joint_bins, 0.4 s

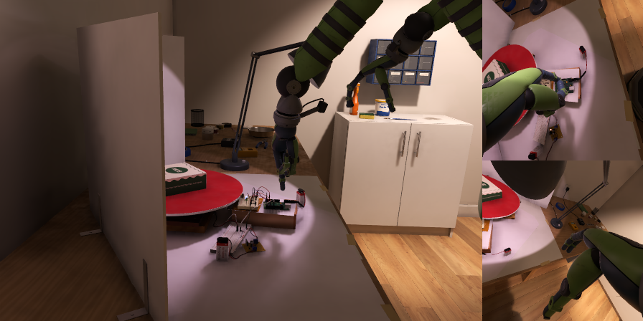R joints -59 32 -16 111 -56 38 85, 511 103 306, 0 0 -100, 100 0 0, 118, tips 15 -28 141, 23 110 144, 6 110 144. L joints 0 28 -34 109 17 30 -66, 507 472 137, -37 16 -91, -84 36 41, 0, tips 35 -91 108, 30 -119 144, 5 -30 68. Torso joints 483. Camera -90 1232 454, 69 -68 -26, -69 -72 3

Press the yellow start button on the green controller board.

128 128 128 128 128 128 128 255 128 128 128 128 128 128 128 128 128 133 132 133 130 131 121 125 0 128 128 128 128 128 128 128 128 128 128
